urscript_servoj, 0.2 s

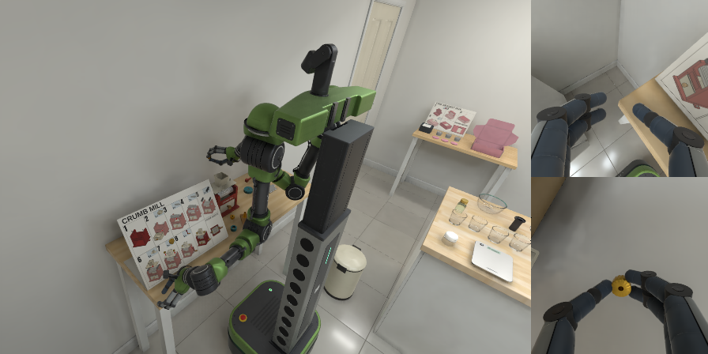R joints -36 6 133 -9 -104 -11, 520 72 294, 79 55 -27, 9 34 94, 16, tips 0 -17 145, 12 15 146, -12 17 146. L joints 101 -11 113 56 -107 41, 170 592 46, 41 50 -77, 78 -63 0, 32, tips 0 25 145, 12 -24 146, -12 -24 147. Torso joints 712. Base. Camera -421 886 981, 49 -69 -53, -76 -64 11
servoj([-0.6263, 0.1088, 2.3224, -0.1654, -1.8152, -0.1976]) # right
rq_move(223) # right
set_thumb([0.000, -0.017, 0.145]) # right
set_index([0.012, 0.015, 0.146]) # right
set_middle([-0.012, 0.017, 0.146]) # right
servoj([1.7542, -0.1883, 1.9806, 0.9779, -1.8711, 0.7133]) # left
rq_move(190) # left
set_thumb([0.000, 0.025, 0.145]) # left
set_index([0.012, -0.024, 0.146]) # left
set_middle([-0.012, -0.024, 0.147]) # left
set_torso([0.712])
set_base([0.000, 0.000, 0.0000])

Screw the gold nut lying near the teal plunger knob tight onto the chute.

servoj([-0.6384, 0.1221, 2.3165, -0.1840, -1.8151, -0.3885]) # right
rq_move(254) # right
set_thumb([0.000, -0.009, 0.142]) # right
set_index([0.012, 0.011, 0.144]) # right
set_middle([-0.012, 0.010, 0.143]) # right
set_index([0.012, -0.025, 0.146]) # left
set_base([0.000, 0.000, -0.0002])
